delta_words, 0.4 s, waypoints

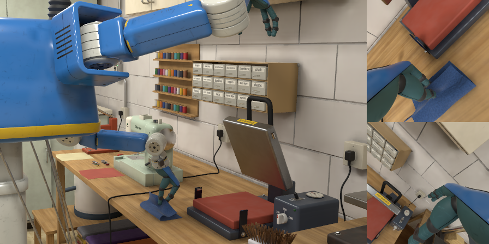R 217 -70 1449, 0 100 0, 88 0 47, 96, tips 15 -12 123, 21 106 124, 4 106 125. L -66 548 1691, -34 93 -16, -82 -37 -44, 0, tips 15 -37 126, 21 -51 126, 4 -49 126. Camera 1346, 0 14 99, 100 -2 0

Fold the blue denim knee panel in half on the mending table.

R near 1 tipaway 0 L right 19 down 16 away 10 tipnear 6 tipleft 11t502479492i499512495m501507496
